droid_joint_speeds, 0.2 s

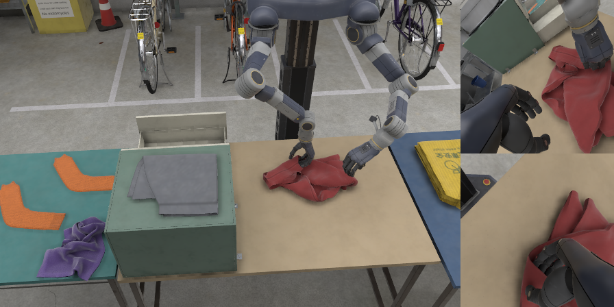R joints 13 80 -129 86 81 -49 -11, 377 -81 840, 0 -58 -82, -1 82 -58, 29, tips 15 25 124, 21 69 125, 4 69 125, -12 69 121, -27 72 109. L joints 32 60 -68 63 85 -73 -61, 563 115 962, 0 0 -100, -18 98 0, 36, tips 15 -21 124, 21 -73 125, 4 -72 125, -12 -73 122, -27 -75 110. Torso joints 679. Base. Camera 1654 -415 2181, -70 2 -71, 5 100 -2

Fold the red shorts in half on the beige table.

[0.10, -0.01, 0.02, 0.05, -0.05, -0.03, -0.03, 0.70, 0.000, 0.000, 0.000, 0.000, 0.000, 0.000, 0.000, 0.000, 0.000, 0.000, 0.000, 0.000, 0.000, 0.000, 0.000, 0.00, 0.00, 0.00, 0.00, 0.00, 0.00, 0.01, 0.61, 0.000, 0.000, 0.000, 0.000, 0.000, 0.000, 0.000, 0.000, 0.000, 0.000, 0.000, 0.000, 0.000, 0.000, 0.000, -0.001, 0.000, 0.000, 0.00]
